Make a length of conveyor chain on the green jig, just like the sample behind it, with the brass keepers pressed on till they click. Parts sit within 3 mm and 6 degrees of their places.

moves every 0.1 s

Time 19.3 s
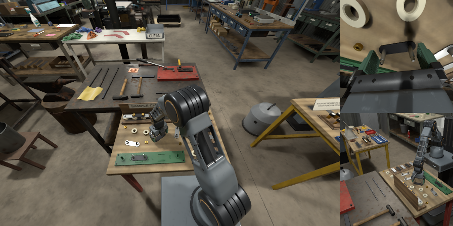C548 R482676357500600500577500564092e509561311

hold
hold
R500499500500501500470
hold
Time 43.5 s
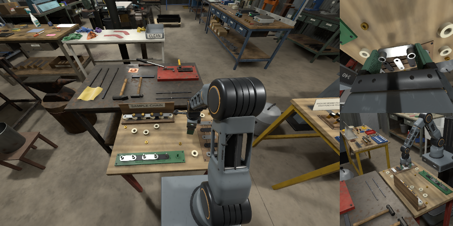C548 R530659361500600500523500597079e534548302

R471488461500540500500
R467496455499544500500
R465500453499546501500
R465500452500547501500
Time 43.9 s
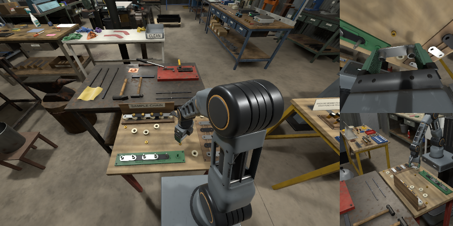C548 R516656343500600500577500564079e531542289

R466500453500547500500
R468502455499545500500
R477508469499531501500
R488513484500516501500
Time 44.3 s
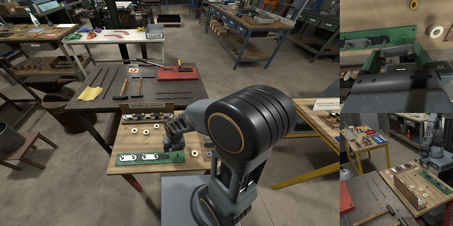C548 R503658325500600500600500509079e528540281

R496510494
R499504498
hold
hold
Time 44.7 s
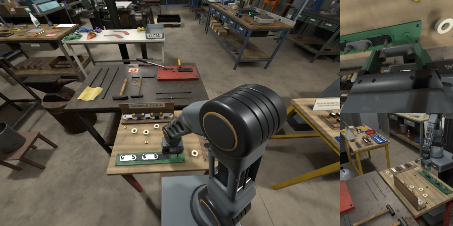C548 R502660323500600500600500504079e526540282

hold
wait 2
R500506500500501500500
R500513500
R500515500
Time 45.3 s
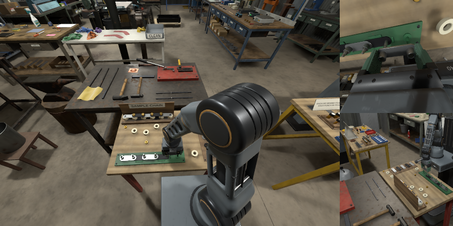C548 R502663323500600500600500503079e525541285

R501514500
R501518500
R500522500
R500519500
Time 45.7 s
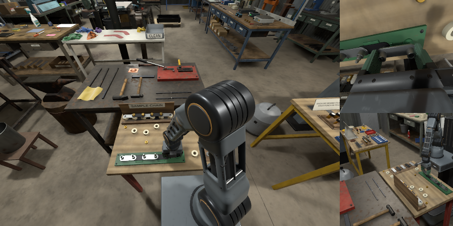C548 R502672323500600500600500503079e520545292

R500513500
R500507500
hold
hold
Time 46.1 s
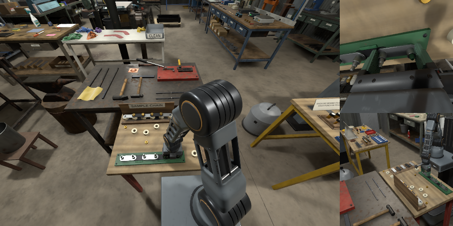C548 R502675324500600500600500503079e518547295

R499500500500500500514
R499500500500500500511
hold
hold
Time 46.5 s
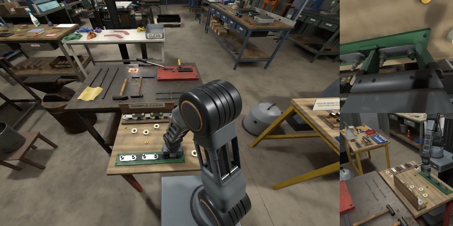C548 R502675324500600500600500503089e518547295

hold
R501500499
R501498499
R500488500
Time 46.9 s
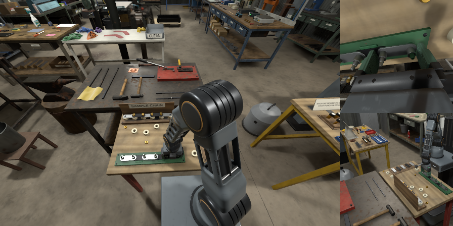C548 R502675323500600500600500503090e519547295

R501476503500500500464
R506467513
R512467527
R520479543
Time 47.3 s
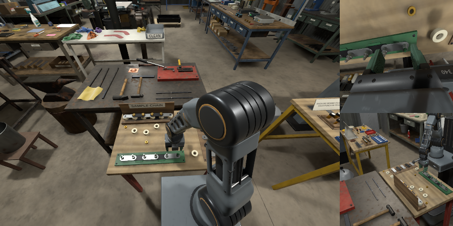C548 R505661332499600501600501503059e525542287

R526493555
R528500561
R528501561
R528501559
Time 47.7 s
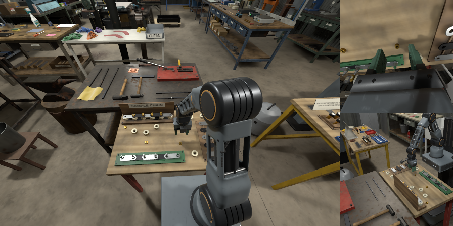C548 R518660357499600500600501503054e529547299

R528501560
R529502561
R528502561
R528501561
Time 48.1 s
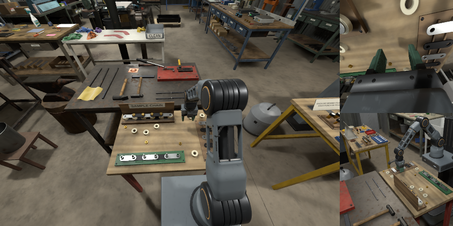C548 R530660383500600500600500503054e534557314

R527502558
R520509541
R511515524
R504512510
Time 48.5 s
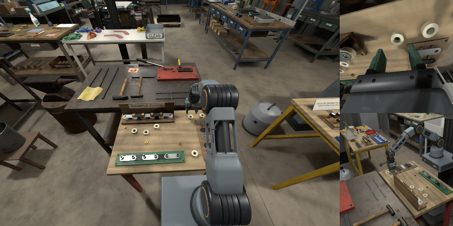C548 R538664398500600500600500503054e538569325

R501505503
R500501501500500500500
hold
hold
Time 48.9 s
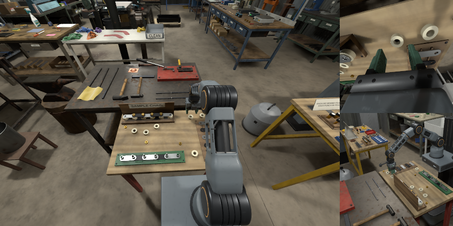C548 R538665399500600500600500503054e538570327

hold
hold
R501509500
R501519500
R501529500
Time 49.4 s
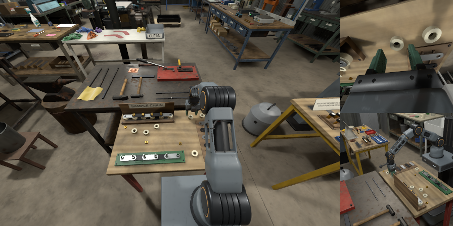C548 R538670399500600500600500503054e538572328

R501533500
R500527500
R500516500
hold
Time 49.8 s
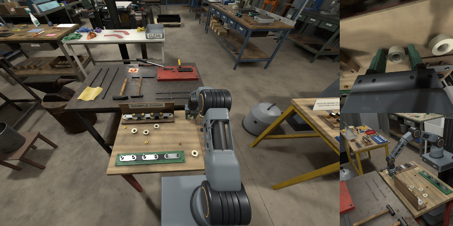C548 R539680399500600500600500503054e538578331

hold
R500500500500500500471
hold
hold
hold
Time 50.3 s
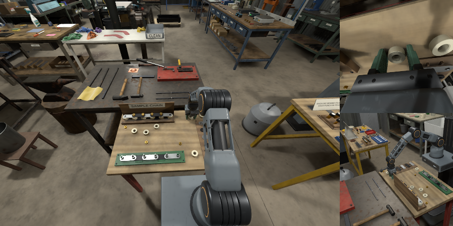C548 R539680399500600500600500503043e538579332

hold
hold
hold
hold
R500487500
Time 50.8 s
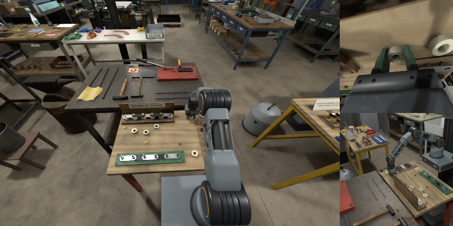C548 R539680399500600500600500503037e538579332

R500473500
R498457498
R494450495
R477459484
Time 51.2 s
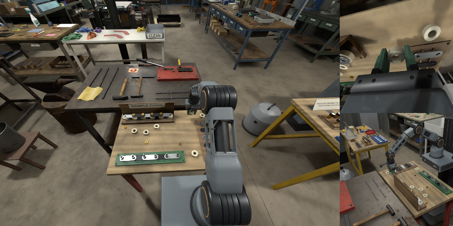C548 R537664398500600500600500503037e538569325

R460478470
R449491463
R448497461
R447500460
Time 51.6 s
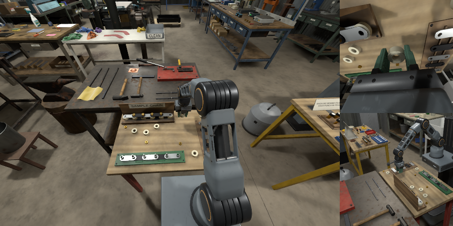C548 R517657383500600500600500503037e529558315

R447501461500500500500
R446501461
R447500461
R447500460
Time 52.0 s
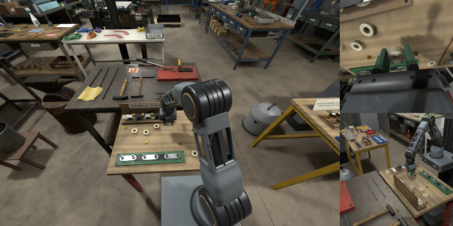C548 R494658367501600501600499503037e519553306

R447501460
R446501461
R447500462
R446500461
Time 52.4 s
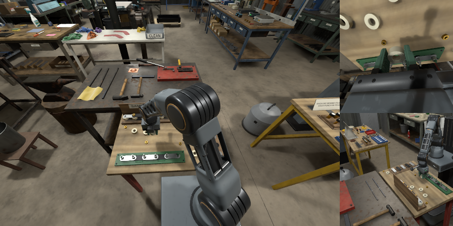C548 R471658350500600500600500503037e509552299

R446500461
R447501461
R447501461
R446501461
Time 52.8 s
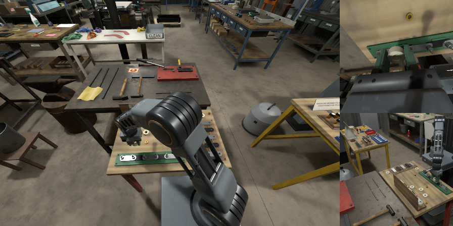C548 R447658333500600500600500503037e499554292

R449502463
R463508473
R478514484
R491511494
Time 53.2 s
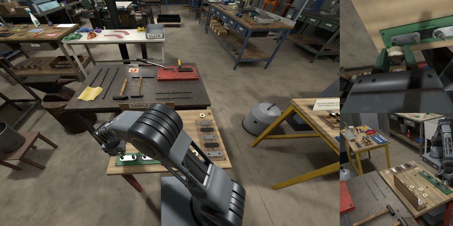C548 R431661322500600500600500503037e490559289

hold
R500500500
hold
hold
hold
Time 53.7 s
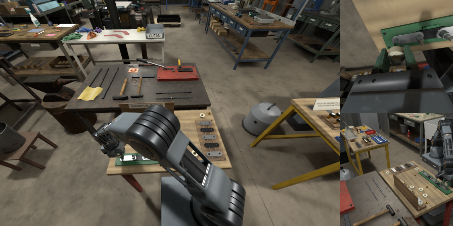C548 R430662321500600500600500503037e489560289

hold
R500508500
R500517500
R500521500
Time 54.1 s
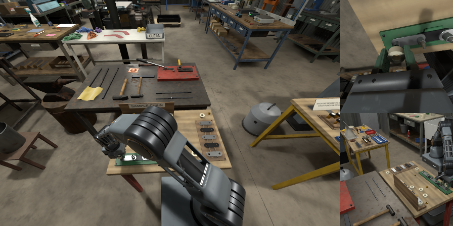C548 R430667321500600500600500503037e488562290

R500519500
R500516500
R500513500
R500513500
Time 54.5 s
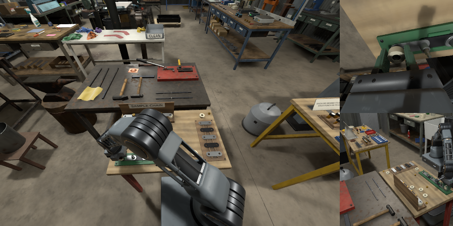C548 R430673321500600500600500503037e485565291

R500511500
R500505500
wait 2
R500501500500500500514
R500501500500500500510
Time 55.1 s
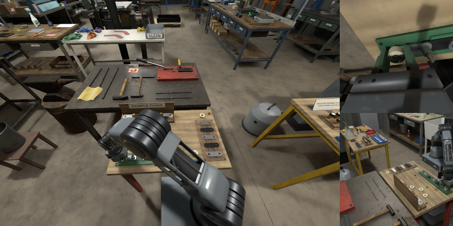C548 R430675321500600500600500503037e484567292

hold
hold
hold
hold
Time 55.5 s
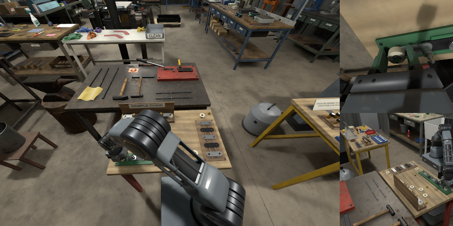C548 R430676321500600500600500503047e484567292

R500494500
R500483501
R501472506500500500507
R503465515
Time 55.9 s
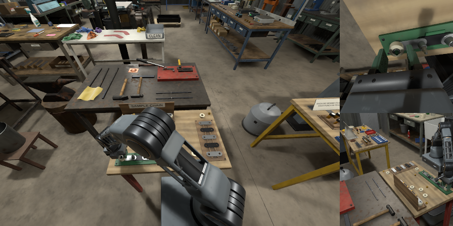C548 R430667323500600500600500503047e486564291

R505470531
R507484548
R509497558
R510501561
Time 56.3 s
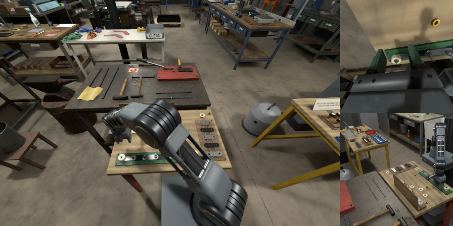C548 R434661344500600500600500503054e490564298

R510501560
R510501560
R509505549
R506512531
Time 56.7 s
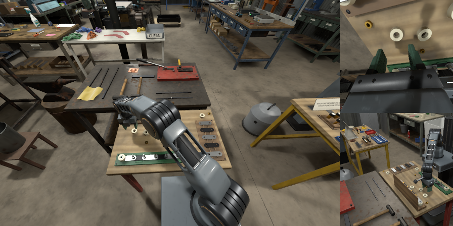C548 R438662367500600499600500503054e491575310

R502513514
R500507504
hold
hold
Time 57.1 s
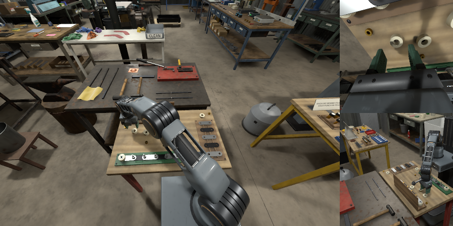C548 R439665369500600500600500503054e491578313

R500500500
hold
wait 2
R500509500
R500519499
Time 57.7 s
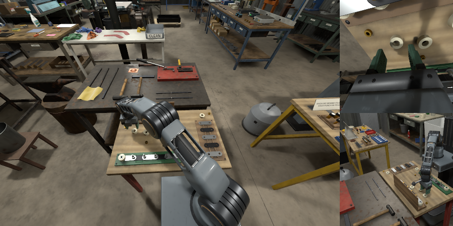C548 R439668369500600500600500503054e490579313

R500529499
R500532500
R500526500
R500515500
